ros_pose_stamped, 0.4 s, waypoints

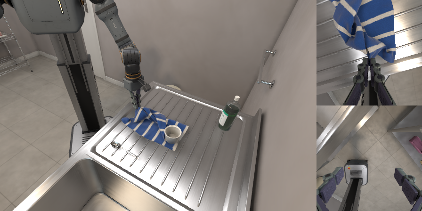R 641 -216 201, 0 0 -100, 0 -100 0, 106. L 466 319 72, 8 4 -100, 47 -88 0, 3. Camera 1059 226 601, -71 24 -67, 28 96 5
right_pose: {position: {x: 0.6415, y: -0.2159, z: 0.2005}, orientation: {x: 1.000, y: 0.000, z: -0.001, w: 0.001}}
right_gripper: {position: 0.1060}
left_pose: {position: {x: 0.4659, y: 0.3193, z: 0.0716}, orientation: {x: -0.969, y: -0.244, z: -0.046, w: 0.010}}
left_gripper: {position: 0.0027}

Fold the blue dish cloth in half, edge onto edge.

right_pose: {position: {x: 0.6416, y: -0.2160, z: 0.2004}, orientation: {x: 1.000, y: 0.000, z: 0.000, w: 0.000}}
left_pose: {position: {x: 0.4644, y: 0.3145, z: 0.0604}, orientation: {x: -0.969, y: -0.243, z: -0.037, w: 0.007}}
left_gripper: {position: 0.0005}
